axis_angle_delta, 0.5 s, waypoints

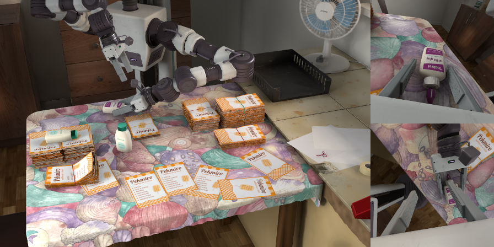R 338 167 133, -13 33 -94, 94 34 -1, 73. L 405 160 16, 26 -87 -43, -96 -28 0, 72. Camera 1707 1209 902, -75 -43 -50, -49 87 -2

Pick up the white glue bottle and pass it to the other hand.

right position: -0.1 0.0 0.0
left position: -0.7 5.3 7.0; rotation: -0.12 0.60 0.79 9.1; gripper: 6.9
